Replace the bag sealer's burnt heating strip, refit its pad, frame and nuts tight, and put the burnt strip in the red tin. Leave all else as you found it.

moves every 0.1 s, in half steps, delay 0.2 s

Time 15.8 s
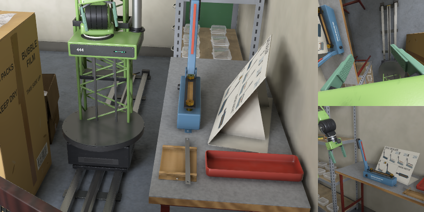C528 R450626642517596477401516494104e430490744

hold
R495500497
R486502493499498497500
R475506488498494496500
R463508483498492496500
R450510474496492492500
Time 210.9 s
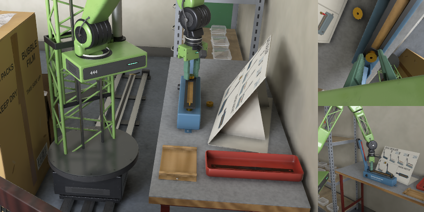C528 R537673631500600500421500439036e495508668

hold
hold
hold
R500500500
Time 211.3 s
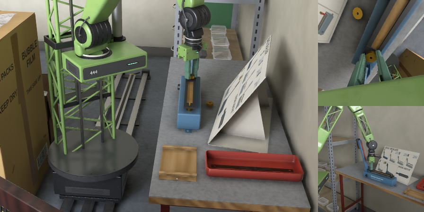C528 R537673631500600500421500439025e495508667

R500500500500508500500
R500500500500538500500
R500500500500568500500
R500500500500580500500
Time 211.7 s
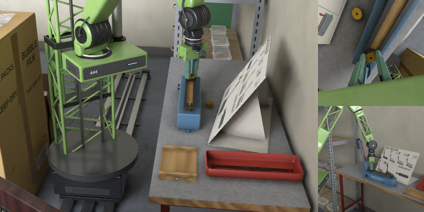C528 R537673631500600500417500444025e495508667

R500500500500580500500
R500500500500580500500
R500500500500582500500
R500500500500582500500
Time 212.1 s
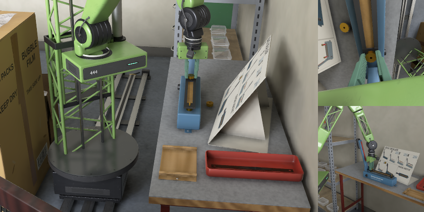C528 R537673631500600500400500507025e495508667

R500500500499580502500
R500500500499580502500
R502500501500582500500
R502500501500582500500
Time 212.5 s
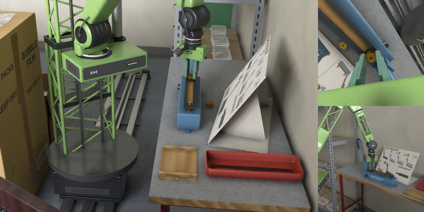C528 R537673631500600500418500557025e495508667

R500500500500580500500
R500500500500580500500
R502500501500582500500
R502500501500582500500
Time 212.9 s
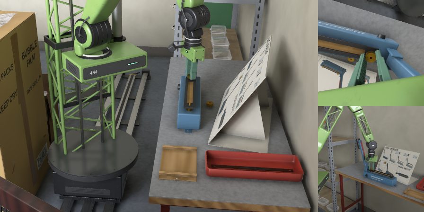C528 R537673631500600500474500596025e495508667

R500500500500582500500
R500500500500582500500
R500500500500580500500
R500500500500578500500
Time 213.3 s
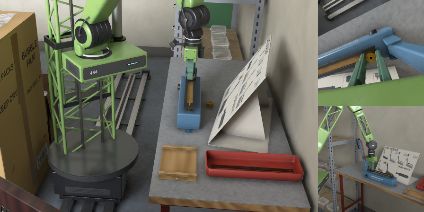C528 R537673631500600500528500596025e495508667

R500500500500570500500
R500500500500554500511
R500500500500530500500
hold
